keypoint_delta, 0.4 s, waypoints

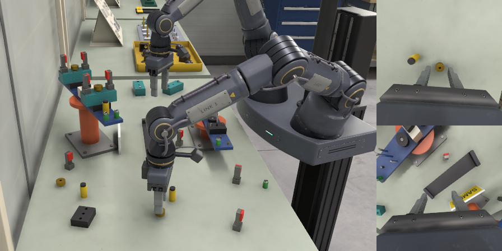R -74 514 1275, 0 100 0, -42 0 -91, 62. L -42 647 835, 0 100 -1, -10 0 -99, 44. Base. Camera 1536, 2 45 89, 100 -4 0

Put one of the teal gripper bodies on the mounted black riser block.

R415524622522501485478501514 L500500500 B500500500
